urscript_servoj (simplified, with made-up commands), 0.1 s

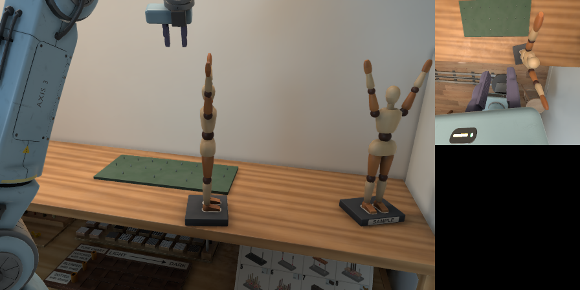R joints 37 17 28 70 -23 86 129, 580 -127 475, 41 9 -91, 23 -97 1, 30. Torso joints 468. Camera -297 -430 541, 91 22 -34, 24 -97 2
servoj([0.6528, 0.2892, 0.4844, 1.2143, -0.3957, 1.5071, 2.2518])
rq_move(150)
set_torso([0.468])

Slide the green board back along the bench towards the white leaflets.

servoj([0.6543, 0.2736, 0.4852, 1.2317, -0.3879, 1.5054, 2.2545])
